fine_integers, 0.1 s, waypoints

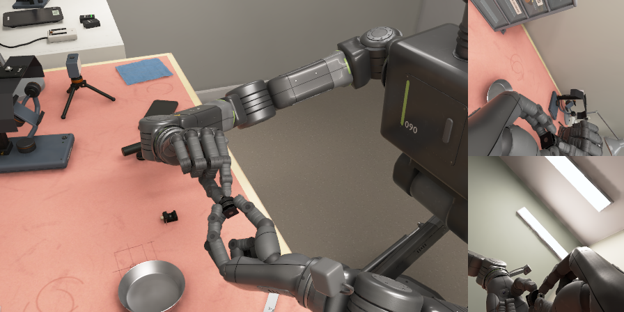R 591 100 222, 8 95 -30, -23 31 92, 0, tips 15 36 124, 17 55 124, 7 43 70, -9 41 63, -21 39 56. L 594 130 214, -8 -97 23, -84 19 51, 14, tips 15 -30 124, 24 -59 125, 6 -60 125, -10 -43 56, -22 -42 51. Camera 771 526 616, -34 -74 -58, -91 42 0
59112,9977,22213,-2080,23730,17287,0,1453,3638,12362,1666,5484,12444,664,4344,7044,-949,4059,6260,-2059,3884,5648,59417,12962,21357,11794,-7279,7881,1444,1455,-3014,12414,2350,-5872,12540,631,-6044,12469,-1011,-4258,5615,-2194,-4176,5071

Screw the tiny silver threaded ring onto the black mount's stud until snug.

59048,10012,22192,4074,25782,19123,0,1611,4615,12043,1759,4719,12169,665,4349,6644,-1046,4060,5860,-2014,3986,5416,59429,12935,21394,11853,-7296,7900,22,1750,-5419,11588,2105,-4601,12062,586,-4896,11903,-1063,-4206,5587,-2155,-4177,5060
